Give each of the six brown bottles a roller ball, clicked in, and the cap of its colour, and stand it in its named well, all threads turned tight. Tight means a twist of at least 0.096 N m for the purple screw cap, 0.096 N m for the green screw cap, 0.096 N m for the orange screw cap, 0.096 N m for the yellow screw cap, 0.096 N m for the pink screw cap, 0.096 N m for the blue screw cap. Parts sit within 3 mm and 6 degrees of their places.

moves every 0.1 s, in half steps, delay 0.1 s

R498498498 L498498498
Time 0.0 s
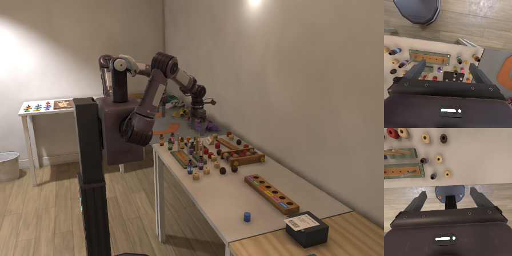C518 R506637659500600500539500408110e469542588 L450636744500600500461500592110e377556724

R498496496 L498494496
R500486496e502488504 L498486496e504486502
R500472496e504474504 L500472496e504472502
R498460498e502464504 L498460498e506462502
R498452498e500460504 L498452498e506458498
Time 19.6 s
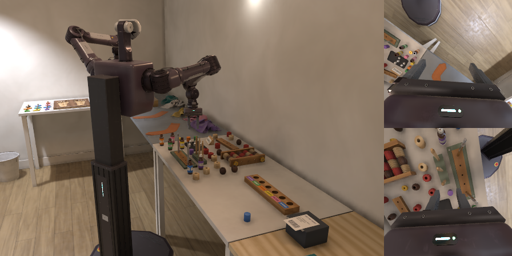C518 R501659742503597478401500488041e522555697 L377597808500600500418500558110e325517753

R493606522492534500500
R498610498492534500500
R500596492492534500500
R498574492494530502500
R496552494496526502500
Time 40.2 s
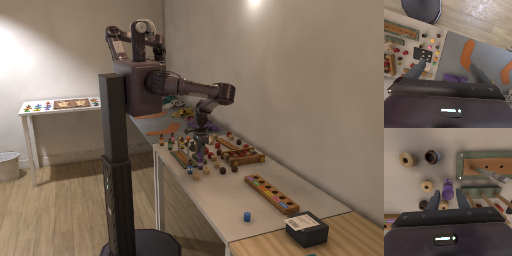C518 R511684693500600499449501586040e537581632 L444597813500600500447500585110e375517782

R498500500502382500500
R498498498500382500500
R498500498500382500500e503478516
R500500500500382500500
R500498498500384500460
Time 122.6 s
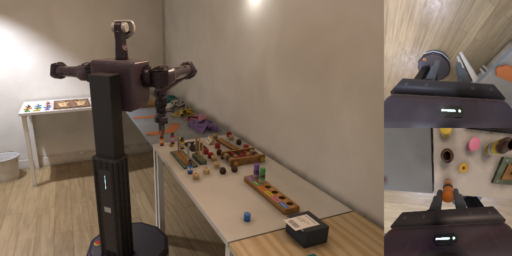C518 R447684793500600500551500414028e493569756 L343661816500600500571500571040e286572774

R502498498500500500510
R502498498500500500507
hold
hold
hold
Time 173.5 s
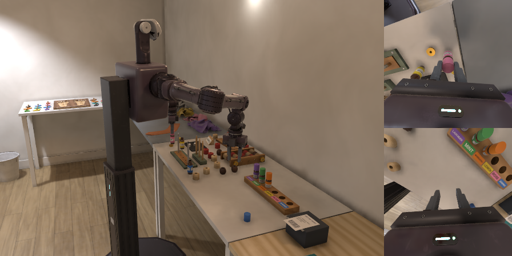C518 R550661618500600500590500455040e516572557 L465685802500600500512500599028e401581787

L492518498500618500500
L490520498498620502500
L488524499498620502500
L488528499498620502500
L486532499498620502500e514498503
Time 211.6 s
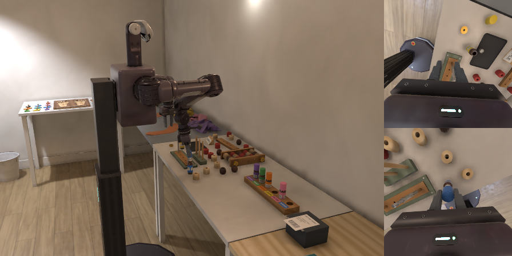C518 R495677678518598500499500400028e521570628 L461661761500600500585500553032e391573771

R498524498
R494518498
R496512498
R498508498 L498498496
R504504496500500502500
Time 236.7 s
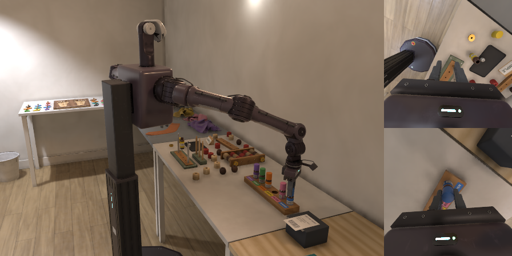C518 R610685581500600499445500416028e547582562 L454661759500600500572500569032e384573756

hold
R498500498
hold
hold
hold
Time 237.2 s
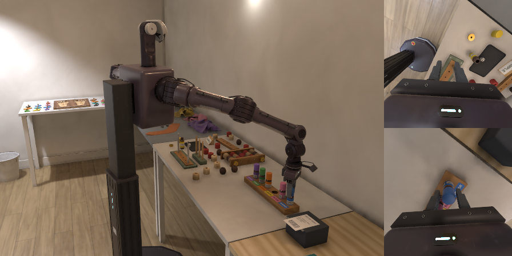C518 R610687581500600500445500417040e546582562 L455661759500600500572500569032e383573756

hold
hold
hold
R496478500500486500500 L514496511
R492454500500470500500 L533496521
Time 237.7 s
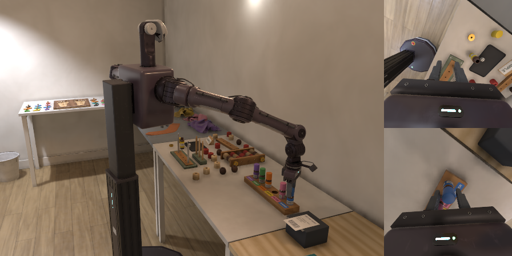C518 R610686581500600500445500417040e546582562 L455661759500600500572500569032e383573756

R480434503500454500500 L553508534
R462422508500440500500 L568520543
R439426513500434500500 L576530549
R419436517500434500500 L580534551
R405448520500436500500 L578540549e605494518
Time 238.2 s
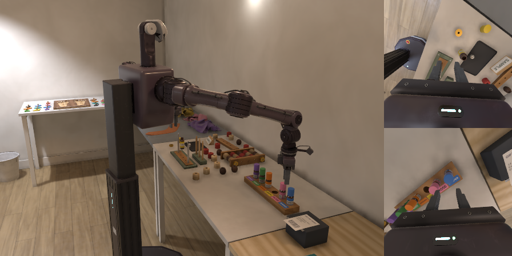C518 R602669583500600500488500401040e540574550 L471665769500600500572500569032e402569763

R399460522500436500500 L576546547
R397470522500434502500 L570556547
R395476524500434502500 L560566541
R397484524500434502500 L543572528
R403492522500436502500 L523570515
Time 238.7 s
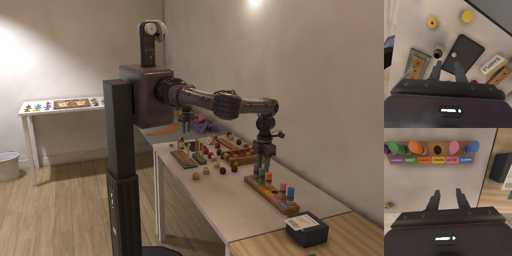C518 R575659590501600500549500413040e527572537 L491679781500600500572500569032e429572765

R419508517500444502500 L506558506
R441520512500454500500 L498540502
R470516507500474500500 L498520502
L498506500
R498500500
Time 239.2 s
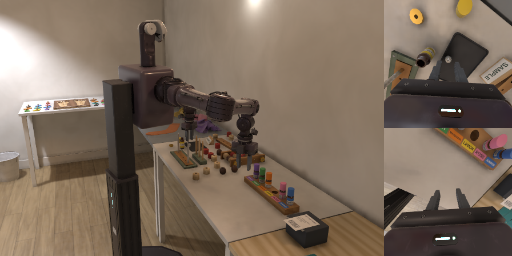C518 R557661594501600500583499444040e522573533 L495693784500600500572500569032e437580763

hold
hold
hold
hold
L498498500
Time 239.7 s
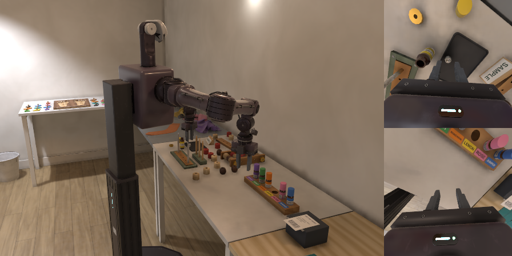C518 R557661595500600500583500444040e522573533 L495693784500600500572500569032e437580763

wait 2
L496520498
L496540498
L496538498
L500524500
L498512500
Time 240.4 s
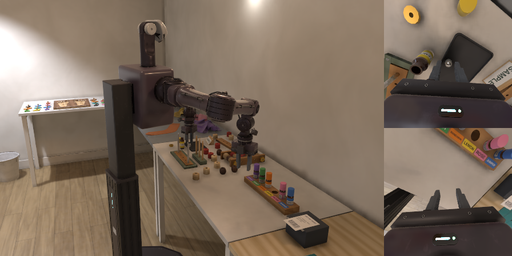C518 R557661595500600500583500444040e522573533 L495699783500600500572500569032e439583762

hold
hold
L498498500500500500468
hold
hold
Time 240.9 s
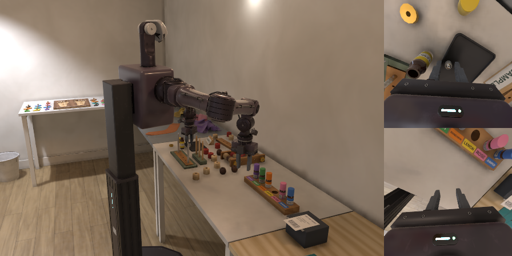C518 R557661595500600500583500444040e522573533 L495701784500600500572500569032e440584762

hold
hold
hold
hold
hold
L498480498498482498500e494488502
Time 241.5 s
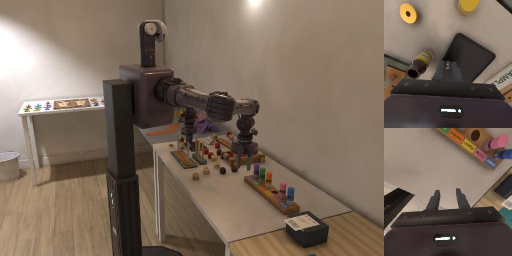C518 R557661595500600500583500444040e522573533 L495701784500600500572500569017e440584762

L500460498496462494500e476478507
L496440496494442490500
L490428492493426488500
L479424485493420486500
L467430479497418486500
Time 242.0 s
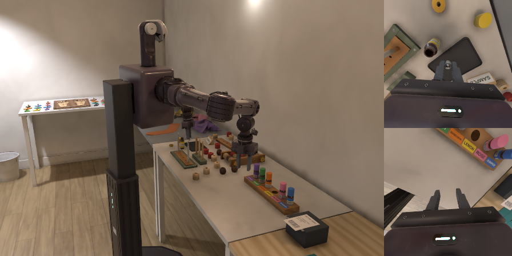C518 R557661595500600500583500444040e522573533 L494687782509600498531499595017e429579765

L457448474499418486500
L453470472501420484500
L461490478503428486500
L473504487502440490500
L486506493500466494500
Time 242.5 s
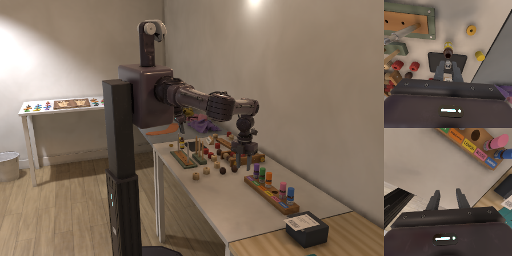C518 R557661595500600500583500444040e523573533 L483677777521597510459500591017e403577763

hold
hold
hold
hold
R498498498
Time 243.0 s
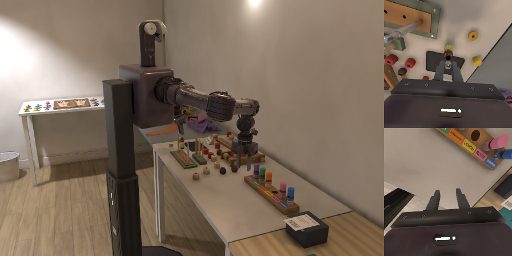C518 R557661595500600500583500444040e523573533 L482678776521597511451500587017e401577763

hold
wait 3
L500500498
hold
hold
hold
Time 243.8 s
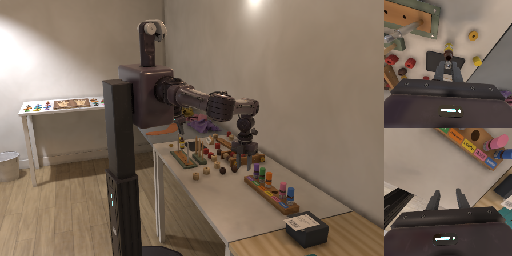C518 R557661595500600500583500444040e523573533 L482678776521597511451500587017e401577763

L496510498502500500500e510498502
L494520496e512502503
L496516498e510502502
L496508498
L496502498
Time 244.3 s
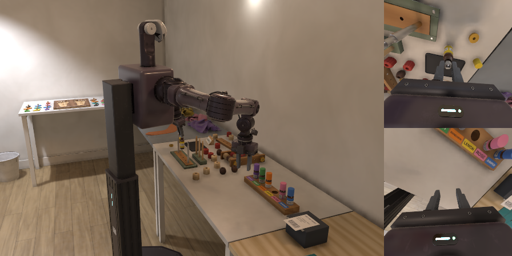C518 R557661595500600500583500444040e523573533 L482682776521597512451500587017e402577763

L492502496
L494502496
L496502498
L498504500498500504500
L500504500496500508500
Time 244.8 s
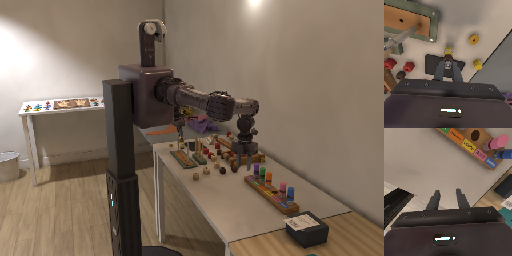C518 R557661595500600500583500444040e523572533 L481683775521597512451500587017e401577763

L502500500496500506500
L500498498
hold
hold
hold
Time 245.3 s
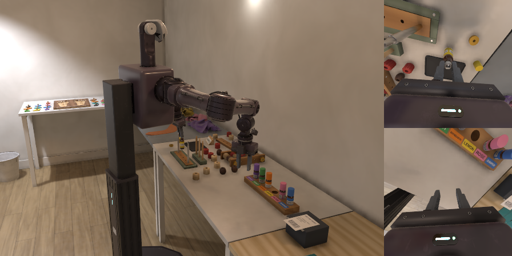C518 R557661595500600500583500444040e523572533 L481683775517598510451500587017e404578763

hold
L500502502496500510500
L502502502489500520500
L504502500487500523500
L502502500487500521500
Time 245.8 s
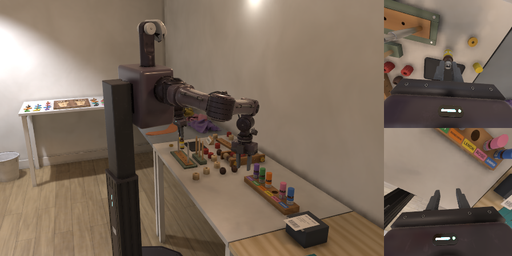C518 R557661595500600500583500444040e523572533 L481684776508600505451500587017e410578764

L498506500491500514500
L494514500
L490522500
L488526499500500502500
L488528499
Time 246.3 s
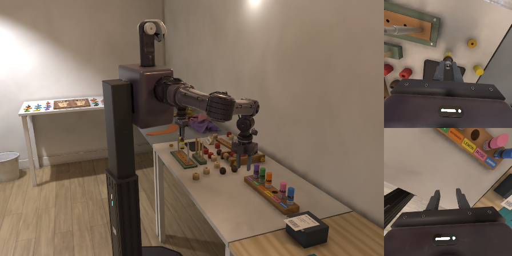C518 R557661594500600500583500444040e523572533 L482684776501600501451500587017e418579765

hold
hold
hold
L494514498
L498502498498500500515
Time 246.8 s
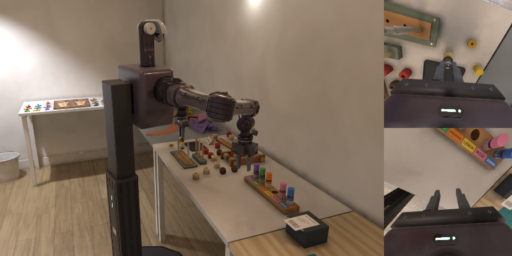C518 R557661594500600500583500444040e523572533 L482684776500600501451499587017e418579765

L498500498
hold
hold
hold
hold
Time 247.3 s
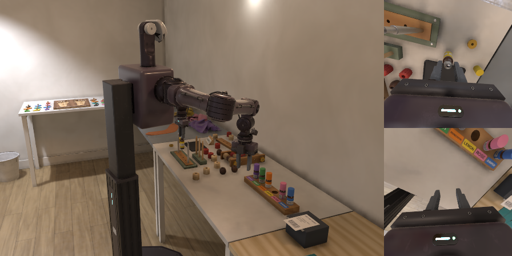C518 R557661595500600500583500444040e523573533 L482684776500600500451500587032e418579765

L498496500502498500500
L498476504502490500500
L497454514500478498509
L492452546500464500500
L487468580500452500500
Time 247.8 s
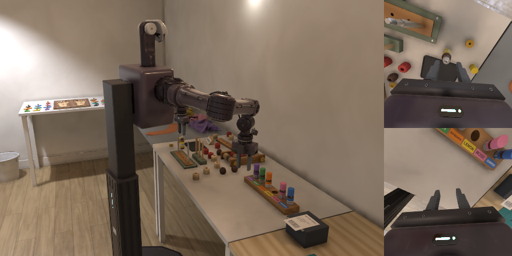C518 R557661595500600500583500444040e523572533 L482678779500600500441500580041e416578765

L486502601500448500500e530500501
L484536605500448500500
L486556589500448500500
L489564564500450500500
L492554542502456498500
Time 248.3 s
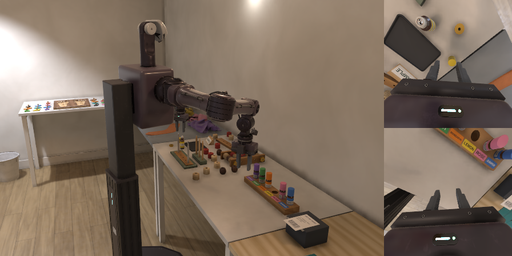C518 R557661595500600500583500444040e523573533 L479685804500600499409500542041e424580765

L493540526502464498500
L493520512502478500500
L498506502
hold
hold
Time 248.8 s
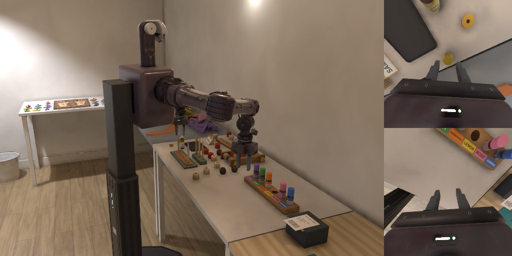C518 R557661595500600500583500444040e522573533 L478692809500600500402500521041e431587763

L498530496
L496560496
L496554496
L498530498
L498510498
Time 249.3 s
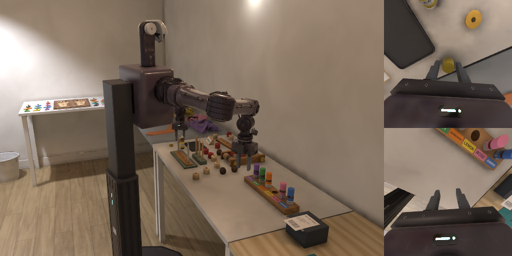C518 R557661595500600500583500444040e522573533 L478702809500600500402500521041e436593761

hold
L498498498500500500460
hold
hold
hold
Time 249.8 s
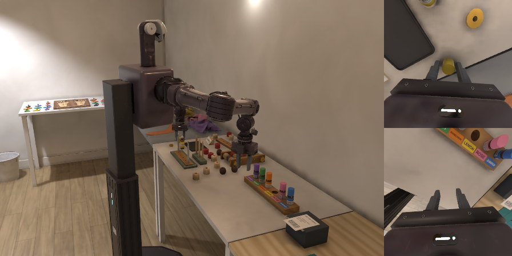C518 R557661595500600500583500444040e522573533 L478703809500600500402500522041e437594760

hold
hold
hold
hold
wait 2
L498476498
